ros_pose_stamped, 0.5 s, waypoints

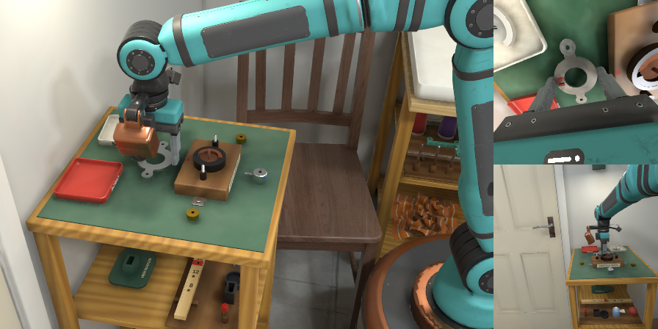R 782 -4 870, -1 0 -100, -99 14 1, 71. Camera 592 865 1523, 1 -79 -61, -100 -4 3
pose: {position: {x: 0.7823, y: -0.0044, z: 0.8696}, orientation: {x: 0.654, y: -0.756, z: -0.002, w: 0.002}}
gripper: {position: 0.0710}

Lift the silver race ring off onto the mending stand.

pose: {position: {x: 0.7825, y: -0.0044, z: 0.8543}, orientation: {x: 0.654, y: -0.756, z: -0.001, w: 0.001}}
gripper: {position: 0.0611}
